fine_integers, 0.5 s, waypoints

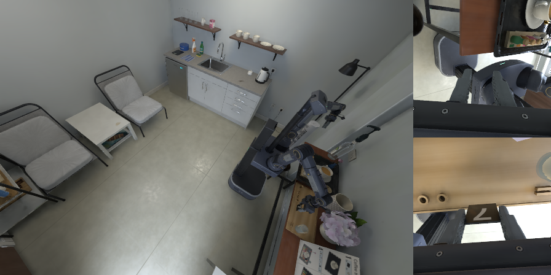R 307 -472 1095, 0 -1 -100, 1 -100 1, 49. L 321 417 1216, 0 -57 -82, 0 -82 57, 31. Base. Camera -259 -1094 2167, -27 55 -79, 83 54 9
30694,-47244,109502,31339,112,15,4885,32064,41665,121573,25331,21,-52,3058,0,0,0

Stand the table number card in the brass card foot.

34581,-27981,109680,31399,-20,76,3921,32051,41681,121574,25322,22,-43,3058,5,6,-4
